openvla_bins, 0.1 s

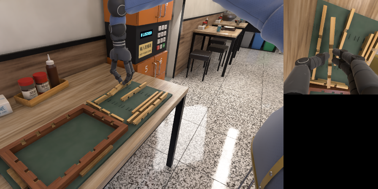R -102 -78 897, 4 87 48, 93 15 -34, 6, tips 0 -15 175, 15 14 177, -15 14 177. Base. Camera 489, 4 -86 -50

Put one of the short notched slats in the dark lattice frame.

117 137 111 130 115 120 0 128 128 128 128 128 128 128 128 128 128 128 128
